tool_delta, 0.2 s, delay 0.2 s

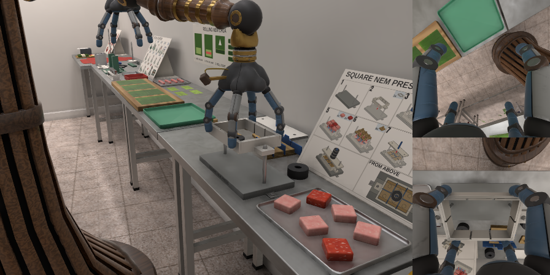R 92 296 892, -1 100 -1, 36 1 93, 173, tips 0 -99 180, 95 -2 180, -2 94 180, -95 0 180. L -319 99 1430, 0 100 0, 63 0 -77, 195, tips 0 110 179, 110 0 179, 0 -110 179, -110 0 179. Base. Camera 424, -1 34 94, 100 2 0

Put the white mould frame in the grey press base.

R500500563500500500485t499513502i476509502m514481501r521488501 L500500500500500500500 B500500500
